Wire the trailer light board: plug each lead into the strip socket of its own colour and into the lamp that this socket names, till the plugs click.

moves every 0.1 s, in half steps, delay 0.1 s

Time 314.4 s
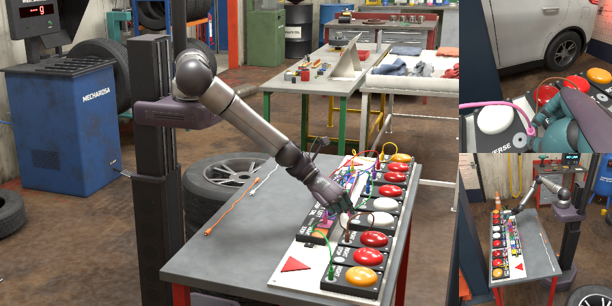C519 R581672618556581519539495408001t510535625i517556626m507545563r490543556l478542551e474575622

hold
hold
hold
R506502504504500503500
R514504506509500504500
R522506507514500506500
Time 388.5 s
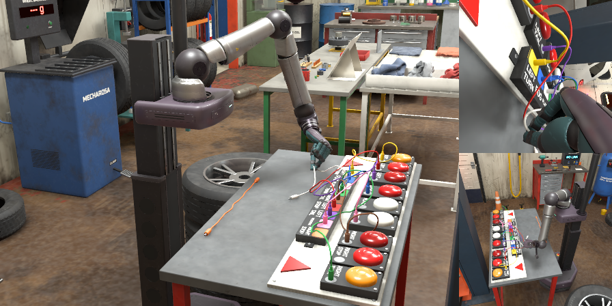C519 R571678723463576447579495439000t518538626i518548625m506545563r490543556l478542551e539555750

hold
Rt499517494i501488495m500500501r500500501l500500501
Rt498506497i500499499m500499505r500498503
Rt497494499i498513501m500497508r500498506l501499504
Rt498490499i498518501m500499507l501498505
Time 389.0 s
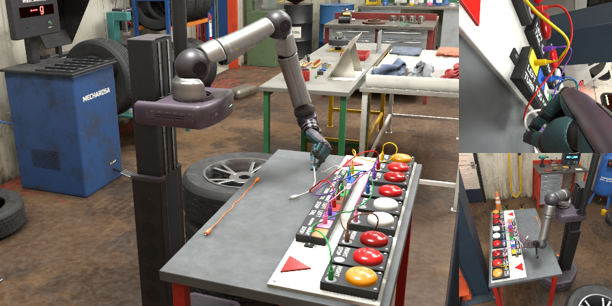C519 R571678723463576447579495439000t517538625i518548625m506544566r490542558l478542552e539555750

Rt498488499i497519499m500500506
Rt499493499i498510499r500500502
Rt500498500i499503500r500500502l500500502
Ri499499501m500500501r500500502
Rm500500501r500500502l500500502
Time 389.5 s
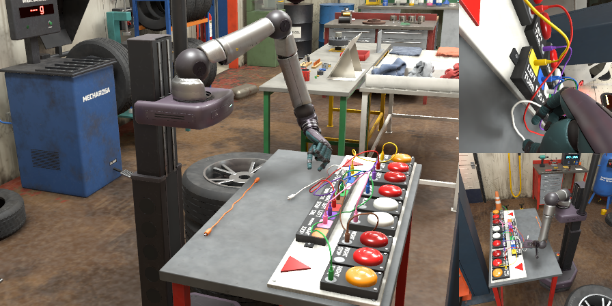C519 R571678723463576447579495439013t515527624i515567625m506544573r490541563l478540557e539555750

Ri500499500r500500502
hold
Rl501499501
R497492499
R499478498
R494462492
R485454479498504501500
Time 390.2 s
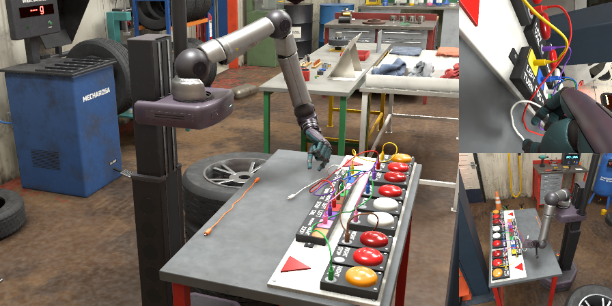C519 R572676723463576447579495439012t515528625i515566625m506544574r490541566l479539560e538553749

R473456464495506503500
R464466451494510505500
R461478446492510506500
R463486449494510505500
R471492461
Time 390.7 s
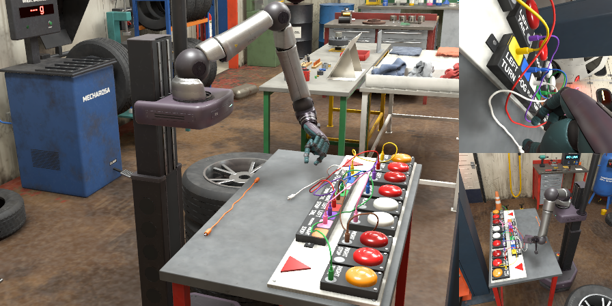C519 R566669715459574446576495435012t515528625i515566625m506544574r490541566l479539560e537547746

R482494478496504502500
hold
hold
hold
R487482484496500500500e491488505
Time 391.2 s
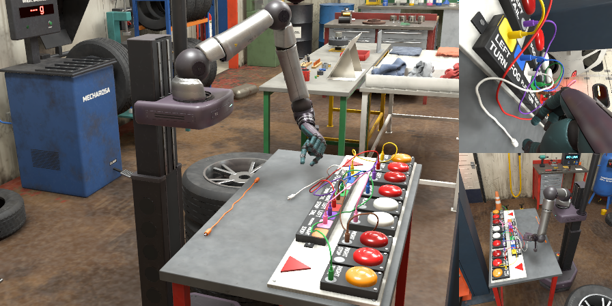C519 R563669712457572446575495434012t515528625i515566625m506544574r490541566l479539560e538547745

R477468464494498501500e486476503
R457472434491496500500
R442492408488494499500
R431522391487494500500
R430544390487494500500
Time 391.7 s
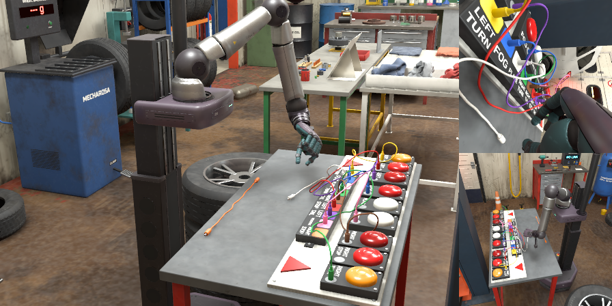C519 R556666699458568440576491436012t515528625i515566625m506544574r490541566l479539560e536545745

R437560404489494501500e523574522
R449566423491496500500e523586524
R465560448493496499500e518580522
R478548471
R489530488497498499500
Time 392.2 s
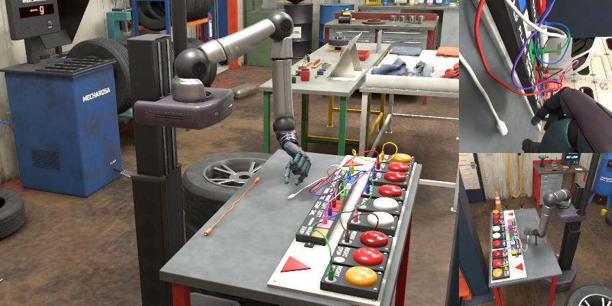C519 R547678684460564435578487439012t515528625i515566625m506544574r490541566l479539560e541559749

hold
hold
R497500499
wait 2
R499514503
R501528506
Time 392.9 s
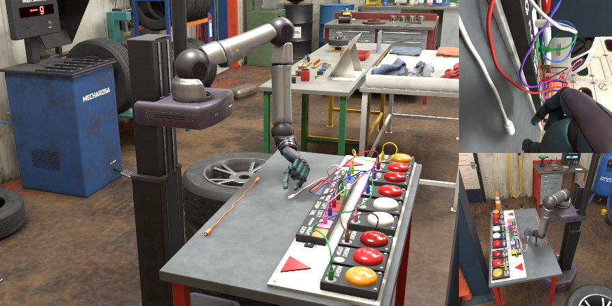C519 R546680684460564434579487440012t515528625i515566625m506544574r490541566l479539560e541562749

R502540508
R501542506
R499536503
R498526501
R497514499
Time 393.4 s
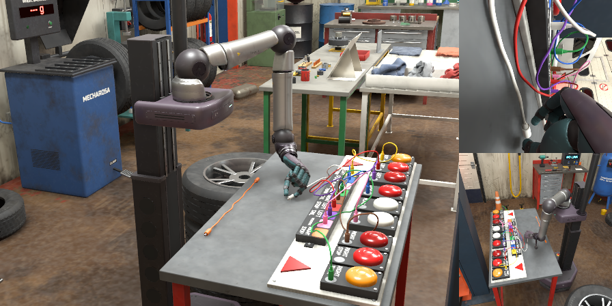C519 R547687685460564434578487439012t515528625i515566625m506544574r490541566l479539560e543569749

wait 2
R496502497
hold
Rt504499500
R496504497t503505500i500495500
R497510499
R497514499i500495500
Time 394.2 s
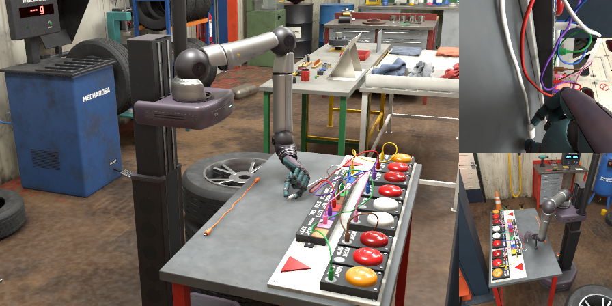C519 R547688685460564434578487439008t511531624i515563626m506544574r490541566l479539560e543570749

Rt504505500i501495500
Ri501495500
Rt506505500i501494500
Rt505505500i501492499
Rt505505500i501491499
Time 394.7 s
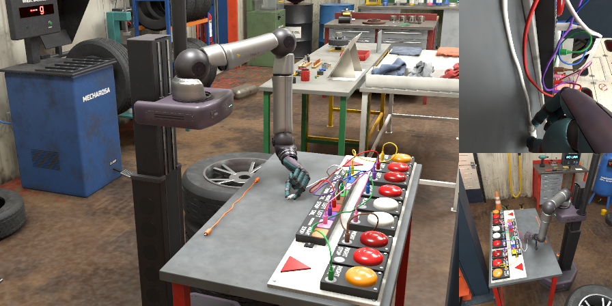C519 R547689685460563433578486440002t510535624i515560627m506544574r490541566l479539560e543571749

R496504497t505502500i501494499
R496496497t506510497i503486495m500500499r500500499l500500499
R496484497t506520493i504477490m500500497r500500497l500500497
R495468498t507526489i506472486l501500497
R496462500t505525489m500500497r500500497e489462505
